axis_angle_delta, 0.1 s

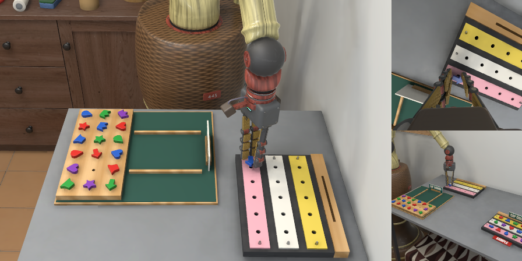R 615 -61 58, -1 0 -100, 99 10 -1, 27. Base. Camera 1393 -511 871, -72 28 -64, 35 94 1

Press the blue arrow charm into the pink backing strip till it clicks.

position: 0.0 0.0 -0.7; rotation: -0.19 -0.70 0.69 0.1; gripper: 1.3
base: 0.0 0.0 0.0
